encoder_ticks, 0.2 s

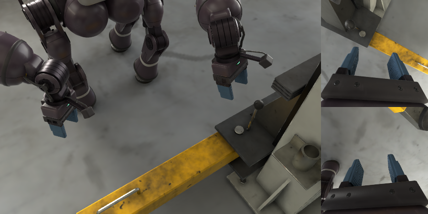R joints 35 50 -31 108 16 -70 11, 498 -300 388, 15 -11 -98, 63 -75 18, 56. L joints 56 22 -18 98 -1 -84 51, 693 156 466, 35 13 -93, 30 -95 -2, 66. Torso joints 9. Camera 1057 -326 1109, -51 33 -79, 54 84 0
2441,2622,1700,3282,2235,1256,2169,56,2680,2302,1842,3164,2041,1093,2628,66,9

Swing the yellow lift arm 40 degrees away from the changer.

2511,2606,1652,3214,2216,1294,2092,56,2752,2283,1836,3056,1980,1147,2688,66,8
